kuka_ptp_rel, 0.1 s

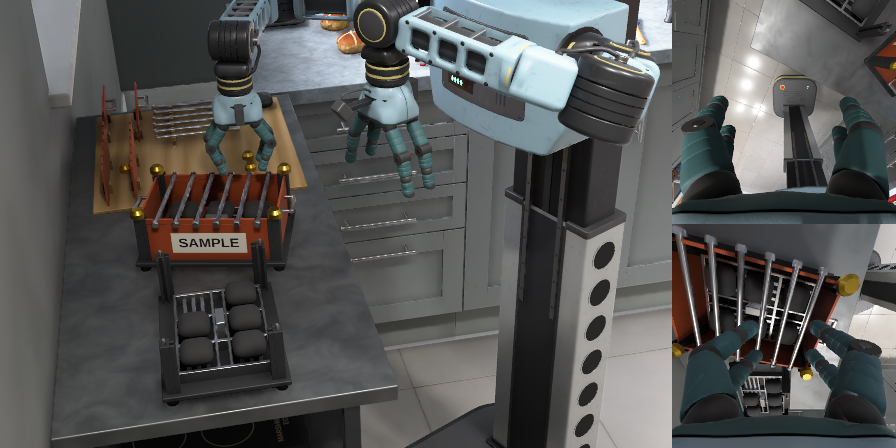R joints 80 67 -77 117 -92 94 74, 427 -268 165, 1 0 -100, -90 43 -1, 52, tips 19 -34 130, 19 34 131, -19 34 131, -19 -34 131. L joints 112 40 -88 111 -69 98 -17, 397 109 296, 0 0 -100, 0 -100 0, 112, tips 19 66 131, 19 -66 131, -19 -66 131, -19 66 131. Torso joints 789. Base. Camera 1172 1101 960, -48 -71 -51, -81 58 -4

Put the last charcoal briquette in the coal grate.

R: PTP_REL {A1 -0.62, A2 5.15, A3 0.41, A4 1.87, A5 0.64, A6 -0.79, A7 -3.16}
R: GRIP(52.1)
